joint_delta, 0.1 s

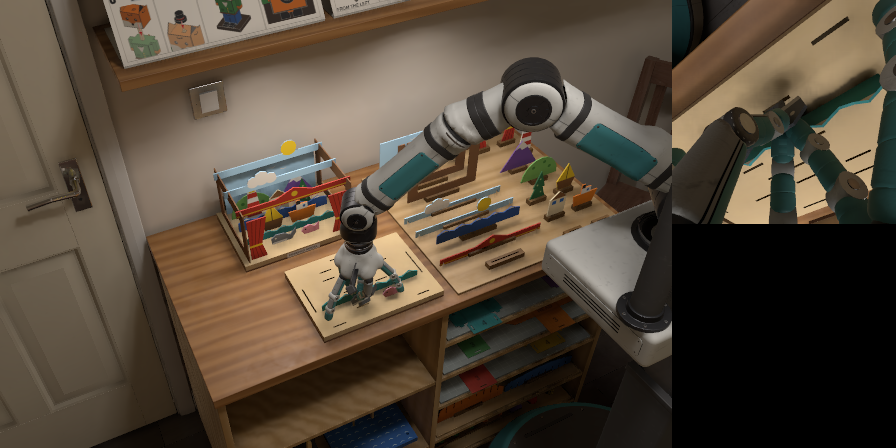R joints -56 52 87 -3 41 58, 405 498 68, 3 -1 -100, 100 0 3, 1, tips 0 -7 147, 89 -29 145, 5 6 149, -7 8 147, -89 -29 146. Torso joints 743. Base. Camera -556 977 1213, 69 -31 -66, -44 -90 -3

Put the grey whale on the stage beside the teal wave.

R501507499501491498499t500510494i501500500m490487491r507493494l500500500 B500500500
